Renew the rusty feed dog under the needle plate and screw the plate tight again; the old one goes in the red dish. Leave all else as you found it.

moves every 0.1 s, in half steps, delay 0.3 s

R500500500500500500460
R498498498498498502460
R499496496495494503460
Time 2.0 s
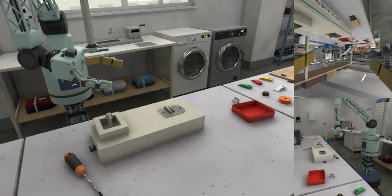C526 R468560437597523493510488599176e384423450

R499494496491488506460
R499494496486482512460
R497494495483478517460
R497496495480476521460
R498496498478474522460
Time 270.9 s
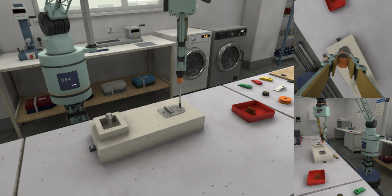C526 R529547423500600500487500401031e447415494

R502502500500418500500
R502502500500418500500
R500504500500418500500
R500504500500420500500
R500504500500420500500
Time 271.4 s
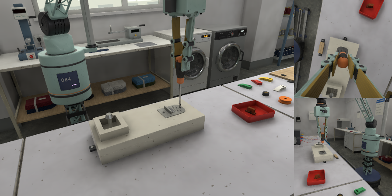C526 R529547423500600500559500419031e447416494

R500504500500438500500
R500502500500470500500
R500502500500492500500
hold
hold
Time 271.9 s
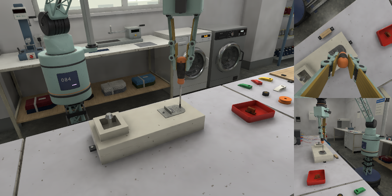C526 R529547423500600500596500472031e448416494

R500502500500536500500
R500502500500570500500
R500502500500584500500
R500502500500584500500
R500502500500584500500
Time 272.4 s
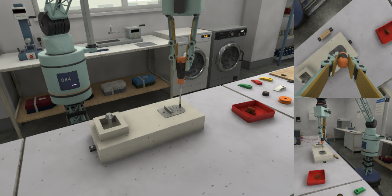C526 R529547423500600500590500457031e448416494

R500502500500584500500
R500502500500584500500
R500502500500584500500
R498502500500584500500
R500502500500584500500
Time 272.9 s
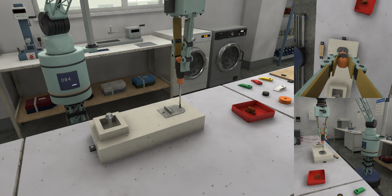C526 R529547423500600500534500406031e448416494

R500502500500584500500
R500502500500584500500
R500502500500584500500
R500502500500584500500
R500502500500582500500
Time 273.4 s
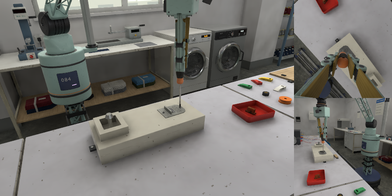C526 R529547423500600500457500410031e448416494

R500502500500582500500
R500502500500584500500
R500502500500584500500
R500502500500584500500
R500502500500582500500
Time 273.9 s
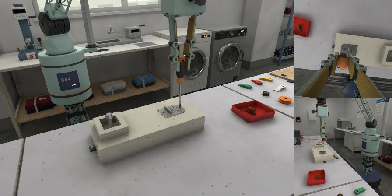C526 R529547423500600500406500466031e448416494

R500502500500582500500
R500502502500584500500
R502502500500584500500
R502502500500584500500
R500502500500584500500
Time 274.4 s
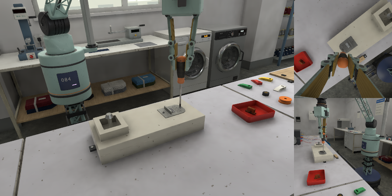C526 R529547423500600500409500541031e447416494

R500502500500584500500
R500502500500584500500
R502502500500584500500
R500502500500582500500
R500502500500582500500
